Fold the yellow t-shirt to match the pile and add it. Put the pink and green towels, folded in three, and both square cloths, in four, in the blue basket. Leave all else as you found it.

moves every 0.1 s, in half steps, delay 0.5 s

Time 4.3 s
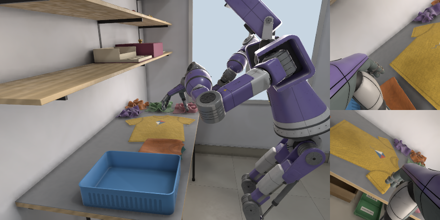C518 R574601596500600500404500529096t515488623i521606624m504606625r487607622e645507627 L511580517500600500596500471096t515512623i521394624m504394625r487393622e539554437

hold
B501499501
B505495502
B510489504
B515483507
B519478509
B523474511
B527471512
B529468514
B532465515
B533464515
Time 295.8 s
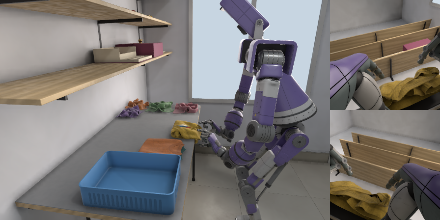C518 R553637573404514474486401496054t515500624i515594625m506544574r490540566e632595616 L547637542423514562511599491054t515501625i515406626m506457574r490460566e602596470

R488490504 L489488502
R497484501 L498484499
R507484498 L507484498
R514486497t500501500 L513486498t500499500i500501500
R514488497501500498500t500506501i500495501m500500499r500500499 L514488497498500499500t500497500i500502500
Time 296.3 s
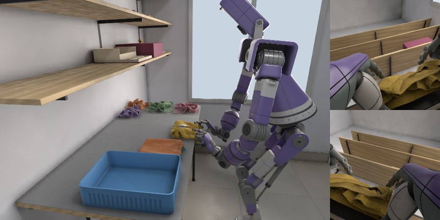C518 R546636575404514474487401496054t515500624i515594625m506544574r490540566e628595615 L539636544423514563511599491054t515501625i515406626m506457574r490460566e598595473

R510490497501500496500t500503500i500498500m500499500r500501500 L511490498496500499500t500491501i500508501m500500498r500500498
R505492498502500494500t500503500i500498500m500499500r500501500 L504492499495500496500t500497500i500503500m500500501r500499500
R503494499503500492500t501507500i501494500m500500498r500500499 L502492501496500494500t500498500m500500501r500499500
R500494500503500492500t501515500i501486500m500500497r500500497 L499494502494500492500t500494500i500504500m500500499r500500499
R498496499503500491500t500501500i500500499m500501500r500499501 L499496502494500492500t500492500i500507500m500500497r500500497
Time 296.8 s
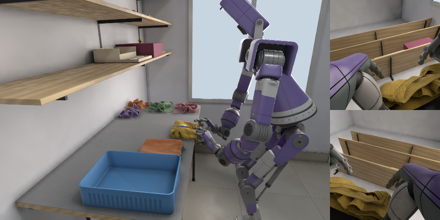C518 R548633574404515474486401496052t515501624i515593626m506544574r490540566e631594619 L541632544423515562511599491053t515500625i515407626m506457574r490460566e599594468

R498496499501500490500t500501500i500500499m500500502 L499496502494500494500t501491500i501509500m500500497
R498496499501500492500t499498500i499502500r500500502 L498496499496500494500t501489499i501508499m500500497r500500497
Ri500498500 L500496500497500497500t500486499i501509499m500500497r500500497
Lt500482498i500510498m500500497
Lt499497500i499494500m500500505r500501505
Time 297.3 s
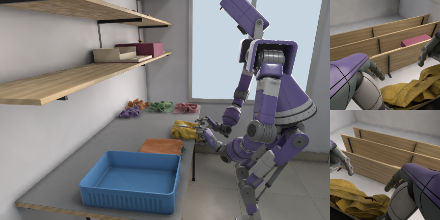C518 R548631574406522475479402494036t516512625i515582626m506543572r490540564e634591624 L542631544424522561517597486043t515493625i515414626m506457572r490459564e600592462

hold
Lt499497500
Lt499494499
L505498498t499493499i500499500
R504500501 L510496497501500498500t499492499
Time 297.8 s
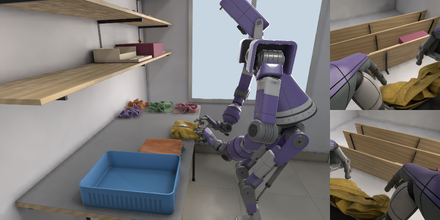C518 R548631574407526475475403493039t515509625i515584625m506543574r490540566e635591625 L541631544425526561520597483036t516492625i516426625m506457570r490460561e600592461

R504498501501498498500t500502499i500497500 L510498497t500496500i500502500
R503498499502498494500 L504498499498500495500t500497500i500504500m500500499
R500496500503500492500t500503500i500495500 L502498501494500494500t500500501i500501500
R500498500503500491500t500504500i500496500 L500498500494500494500i500501500
R498498499503500491500t500504500i500496500 L500500500494500494500t501494500i501506500r500499499
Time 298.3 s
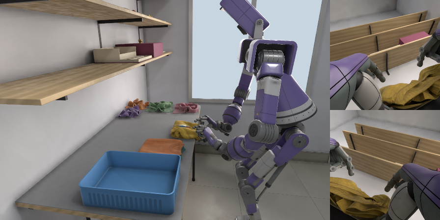C518 R548631574407526475475403493039t515509625i515584625m506543574r490540566e635591625 L542630544425526561520597484037t514488624i515417625m506457575r490460566e601591460

R498498499503500491500t501500500i500499500 L500500500494500492500t501500500i500501500m500500501r500499500
R500498500501500492500t500504500i500495500 L500498500494500492500t500496500i500505500
R502500501501500492500 L498500499494500494500t500496500i500505500
R500502500503500491500t500509500i500495500 L498500499494500494500t500491500i500505500
R500502500503500491500t500504500i500496500 L497500501494500492500t500496500i500505500r500501500
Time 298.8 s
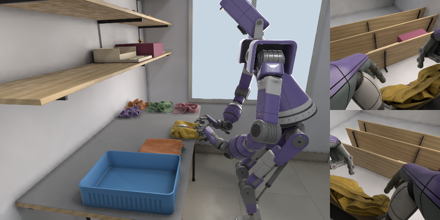C518 R549631574409533475469406491032t515514624i515578625m506543574r490540566e637589629 L543630544426532559525595480033t515486625i515420625m506456574r490460566e602590457

R500500500503500491500t500507500i500496500 L497500501494500494500t500496500i500505500
R499500502503500491500t500503500i500496500 L498502499494500494500t500496500i500505500
R499500502503500492500t500507500i500496500 L501502498494500494500t500492500i500505500
R500502500500500494500t500504500i500496500 L503502499496500494500t500495500i500505500
R503504499t500504500i500495500 L503504499t500495500i500505500
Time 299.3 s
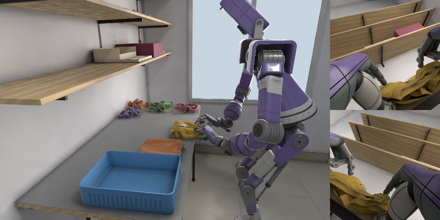C518 R549631574412541476461409489022t515521624i515572625m506543574r490540566e639587631 L543630544429540557532591475022t515478624i515427625m506457575r490459566e602588454

R504504499501500498500t500504500i500495500 L503504499499500497500t500495500i500505500
R506504502t500504500i500495500 L503502499i500505500
R504502501t500504500i500495500 L503502499t500495500i500506500
R502502501t499504500i500495500 L503502499t500495500i501506500
Rt499505500i500494500 Lt500495500i501506500
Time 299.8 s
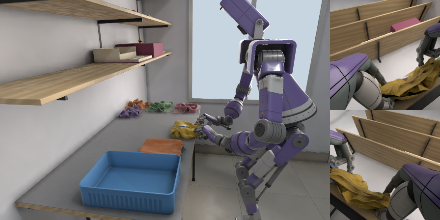C518 R549632574415547477455412487013t515527624i516567625m506543574r490540566e640586633 L543631543431546555536589471012t515472625i516435626m506457575r490460566e603587452

Rt500505500i501494500 Lt500494500i501506500
R500500500t500505500i501494500 Lt500494499i501507499
Rt500505500i501493500 Lt500493499i501508498
Rt500506500i501493499 Lt500492499i501508498
Rt500507499i501492498 Lt501492497i501509497m500500499
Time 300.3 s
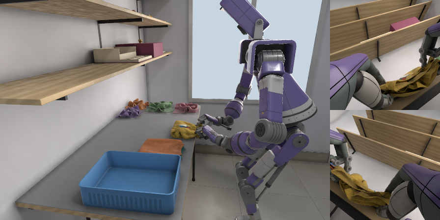C518 R550632574415547477455412487004t515533625i516560626m506543574r490540566e640586633 L544632543431547555537588471001t515465625i516442626m506457575r490460566e603587452

Rt500509499i500495499 Lt501483494i502517494m500500497r500500497
Rt501511497i502489497m500500499 Lt502476491i504525490
Rt501518493i503481493m500500497r500500497 Lt503476491m500500497r500500497
Rt503524490i505473489 Lm500500497r500500497
Rm500500497r500500497 Lm500500497r500500497
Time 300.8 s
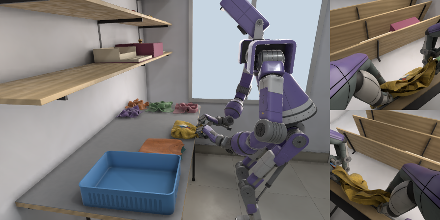C518 R550632574415547477455412487000t515536626i516556627m506543574r490540566e640586633 L544632543431547555537588471000t515463626i516444627m506457574r490460566e603587452

Rm500500497r500500497 Li504524489m500500497r500500497
Rm500500497r500500497 Lt502475490m500500497r500499497
Rm500500497r500500497 Lm500500497
Rm500500497r500500497 Li504524490m500500497r500499498
Rm500500497 Lm500500497r500499498
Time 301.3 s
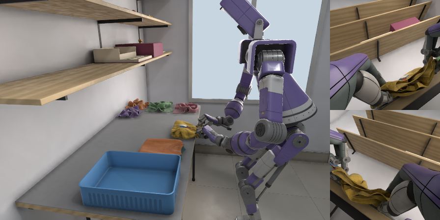C518 R550632574415547477455412487000t515538625i516555626m506543571r490540563e640586633 L543632543431547555537588471000t515463625i517445626m506456569r490460561e603587452

R500496500m500500497r500501497 L498496499
R500486500m500500497 L498488499m500499498r500499499
R497478501m500501498 L498480499r500499499
R497474501m500501498r500501499 L498476499m500499499r500499499
R497470501m500501499 L497472501
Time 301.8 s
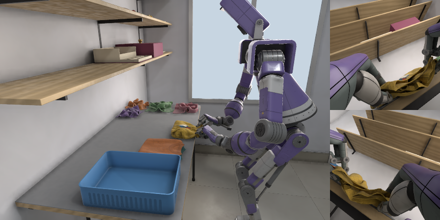C518 R550632574415547477455412487000t515538625i516555626m506544567r490540559e640586633 L544632543431547555537588471000t515463625i517445627m506456565r490459558e603587452

R497466501497502501500r500502499 L496470501
R495466502 L494468500499500502500
R491464501 L492464499
R489460502e509490512 L489462502
R485458505e507490511 L484458503
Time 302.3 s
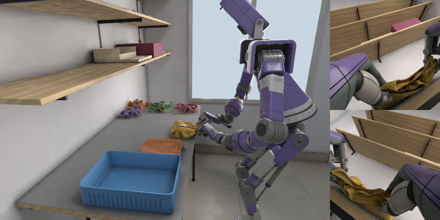C518 R549627575415547477454412487000t515538625i516555626m506545563r490542556e642584635 L543626543431547555537588471000t515463625i517446627m506455563r490457556e604585449

R483458505e502490511 L482458502
R479456505e498490512 L478456501
R476456506e496490511 L476456502
R474456508e494492511 L473456505
R471456509 L472456507
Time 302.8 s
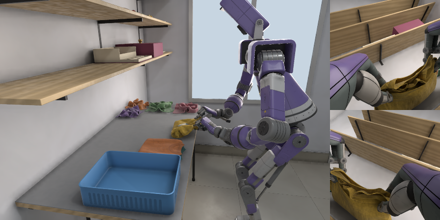C518 R547617575415547477455412488000t515538625i516555626m506545563r490544555e643581638 L540617543431547555536588470000t515463625i517446627m506455563r490457556e603583446

R468456508 L468454506
R469460508 L468458506
R472466507 L473466505e492502504
R481478506 L482478504e497502503
Le499500502
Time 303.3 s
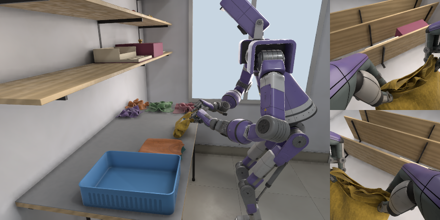C518 R540605577415547477455412488000t515538625i516555626m506545563r490544555e642579641 L533605544431547555537588470000t515463625i517446627m506455563r490457556e601581444

R500496500 L497496501
L500500500
R500500500
hold
hold
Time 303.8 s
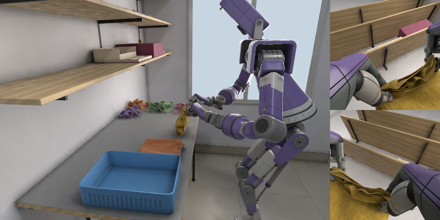C518 R534597579415547477455412488000t515538625i516555626m506545563r490544555e639578642 L528597546431547555536588470000t515463625i517446627m506455563r490457556e599581445

hold
hold
hold
hold
hold
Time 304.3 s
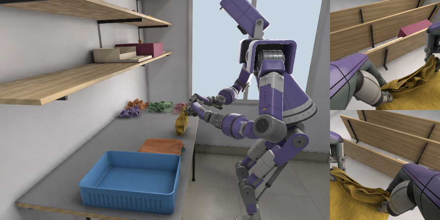C518 R534597579415547477455412488000t515538625i516555626m506545563r490544555e640578642 L528597546431547555536588471000t515463625i517446627m506455563r490457556e599581445

hold
hold
hold
hold
hold
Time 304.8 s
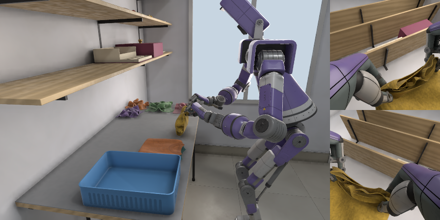C518 R534597579415547477455412488000t515538625i516555626m506545563r490544555e640578642 L528597546431547555536588471000t515463625i517446627m506455563r490457556e599581445

hold
hold
hold
hold
hold
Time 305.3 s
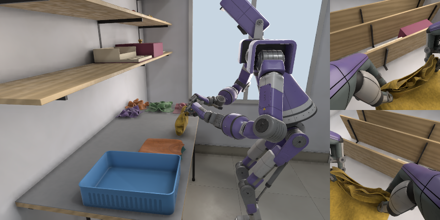C518 R534597579415547477455412488000t515538625i516555626m506545563r490544555e640578642 L528597546431547555536588471000t515463625i517446627m506455563r490457556e599581445

hold
hold
hold
hold
R484488503 L484488503
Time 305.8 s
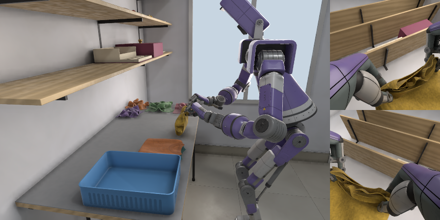C518 R534597579415547477455412488000t515538625i516555626m506545563r490544555e640578642 L528597546431547555536588471000t515463625i517446627m506455563r490457556e599581445

R466476507 L466476507
R459470509 L459470509500502500500
R459470509 L459470507
R461468509 L459468507
R461468509 L459468507
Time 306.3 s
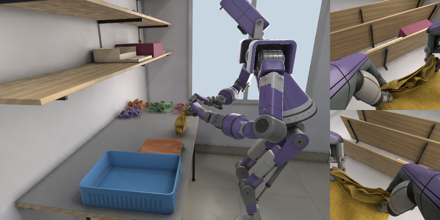C518 R533596579415547477455412488000t515538625i516555626m506545563r490544555e639579642 L526596546431547555536588471000t515463625i517446627m506455563r490457556e598581445

R461470509 L461470507
R461470509502498501500 L461470507
R459470509 L459468509
R459470509500500500500 L459468509
R459470509 L459470507
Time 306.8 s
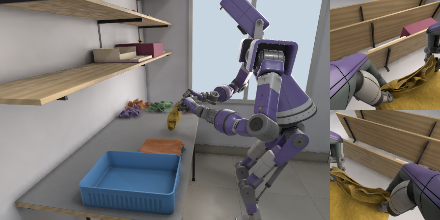C518 R522588581415547477455412488000t515538625i516555626m506545563r490544555e632579641 L515588548431547556536588470000t515463625i517446627m506455563r490457556e592581448

R464472506 L464472506
R477480505 L475482504
hold
hold
hold
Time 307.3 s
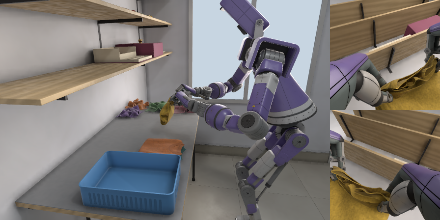C518 R511581583415547477455412488000t515538625i516555626m506545563r490544555e623578642 L505580550431547556536588470000t515463625i517446627m506455563r490457556e583579451

hold
hold
hold
B501503500
B502508500
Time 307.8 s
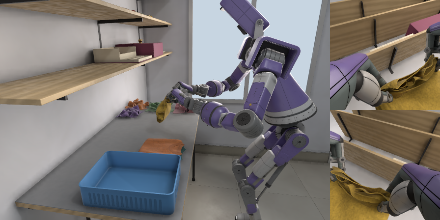C518 R508578584415547477455412488000t515538625i516555626m506545563r490544555e621577642 L502578550431547556536588470000t515463625i517446627m506455563r490457556e580578451

B502513500
B502517500
B503521500
B504524500
B505527500
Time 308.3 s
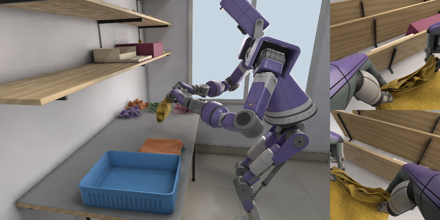C518 R508578583415547477455412488000t515538625i516555626m506545563r490544555e620577641 L501578550431547556536588470000t515463625i517446627m506455563r490457556e580578450

B505531500
B506534500
B506535500
B506537500
B506538500
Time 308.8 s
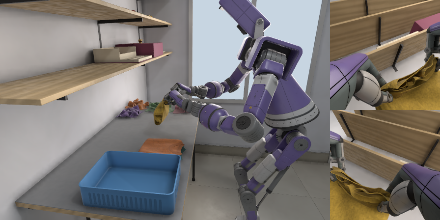C518 R504578572415547477455412488000t515538625i516555626m506545563r490544555e616577630 L497578538431547556536588470000t515463625i517446627m506455563r490457556e576578439

B506539500
B506538500
B506538500
B506536500
B506535499
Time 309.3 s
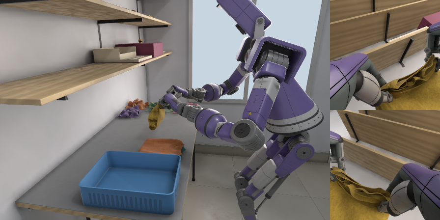C518 R497578554415547477455412488000t515538625i516555626m506545563r490544555e609577612 L490578520431547556536588470000t515463625i517446627m506455563r490457556e569578421

B505533499
B505530500
B504526500
B504523500
B503519500
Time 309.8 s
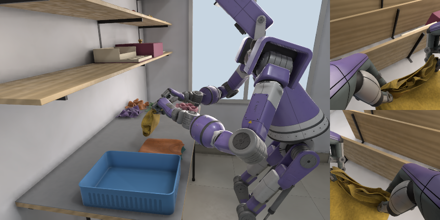C518 R489578535415547477455412488000t515538625i516555626m506545563r490544555e602577593 L483578501431547556536588470000t515463625i517446627m506455563r490457556e561578402

B503516500
B502511500
B501506500
hold
hold
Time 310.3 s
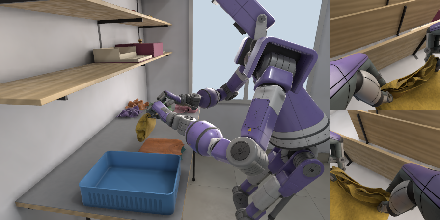C518 R484578522415547477455412488000t515538625i516555626m506545563r490544555e597577580 L478578488431547556536588470000t515463625i517446627m506455563r490457556e556578389

hold
hold
hold
hold
hold
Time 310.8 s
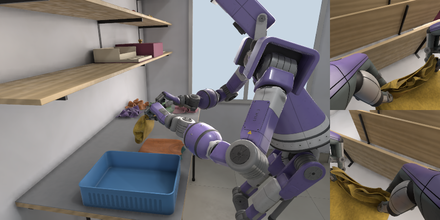C518 R483578519415547477455412488000t515538625i516555626m506545563r490544555e596577577 L477578486431547556536588470000t515463625i517446627m506455563r490457556e555578386

hold
hold
hold
hold
hold
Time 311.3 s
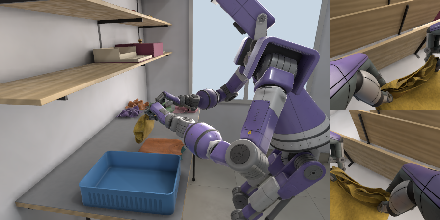C518 R483578519415547477455412488000t515538625i516555626m506545563r490544555e596577577 L477578486431547556536588470000t515463625i517446627m506455563r490457556e555578386

hold
hold
hold
hold
R491510501 L491510501
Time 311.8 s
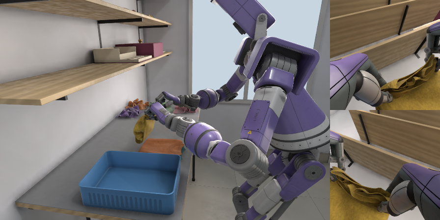C518 R483578519415547477455412488000t515538625i516555626m506545563r490544555e596577577 L477578486431547556536588470000t515463625i517446627m506455563r490457556e555578386

R482520504 L482522502
R475528506 L476528502
R475532504 L474530501
R480532503 L478532501500498500500
R486530503 L485532501e507516522
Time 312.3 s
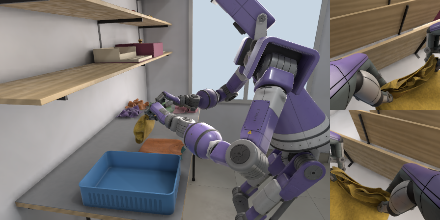C518 R483579519415547477455412488000t515538625i516555626m506545563r490544555e596577577 L476579486431547556536588470000t515463625i517446627m506455563r490457556e555579387

R493526502 L493526502e506510513
R500522500 L498520499e507508509
R503520499 L503520499e509508505
R504520499 L504520499
R507520498 L509520499
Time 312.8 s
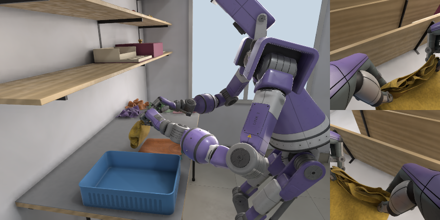C518 R477587520415547477455412488000t515538625i516555626m506545563r490544555e594583570 L470587486431547555536588471000t515463625i517446627m506455563r490457556e558584394

R513518498 L512518496
R520520497 L519522494
R525520496 L525520494
R527520495 L527520495
R528520493 L527520495
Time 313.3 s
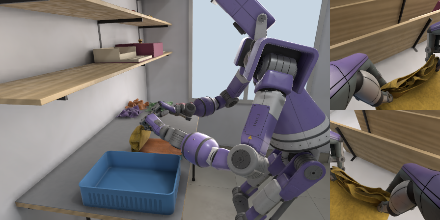C518 R478592520415547477455412488000t515538625i516555626m506545563r490544555e595584569 L471592486431547555536588471000t515463625i517446627m506455563r490457556e559586395

R525520494501500498500 L527522495499500497500
R525522494 L525520494
R527522495501500496500 L527522495499500497500
R527522495 L527522495497500497500
R527522495501500496500 L527524495
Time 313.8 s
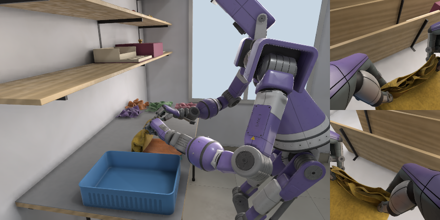C518 R484598519415547477455412488000t515538625i516555626m506545563r490544555e599584570 L477598485431547555536588471000t515463625i517446627m506455563r490457556e563586392

R525522494 L525522494499502497500
R525524494499500496500 L525524494497502497500
R525526494 L525524494497500497500
R525524494501500496500 L525524496497500497500
R525524496502500494500 L525526494497500497500
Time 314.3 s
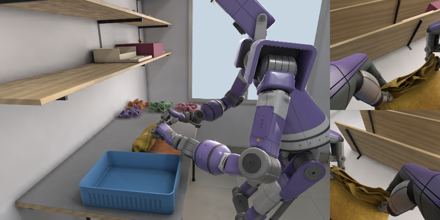C518 R491604517416549477452413487000t515538625i516555626m506545563r490544555e604584570 L485604483432549554539587469000t515463625i517446626m506455563r490457556e567586389

R525524496502500494500 L525524494497500497500
R525524496501500496500 L525524496498500495500
R523522495501500496500 L523522495497500497500
R523522495502500494500 L521522495497500497500
R521522495 L521522495495500496500
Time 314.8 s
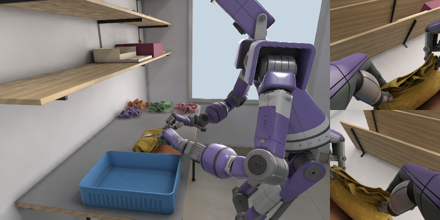C518 R498610516418553478449415486000t515538625i516555626m506545563r490544555e609584570 L491610482434553554541585467000t515463625i517446626m506455563r490457556e571586387

R521520495501500496500 L520522497498500495500
R517518495500500494500 L518518498497500497500
R513514498 L514514497497500497500
R507508498501500498500 L507508498
hold
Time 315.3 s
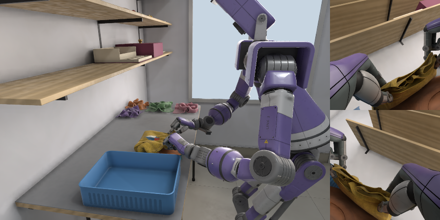C518 R504616515420556479446417485000t515537625i516555626m506545563r490544555e612584570 L498616481436556552544583464000t515463625i517446626m506455563r490457556e575586386

L500500500
hold
hold
hold
R502500501
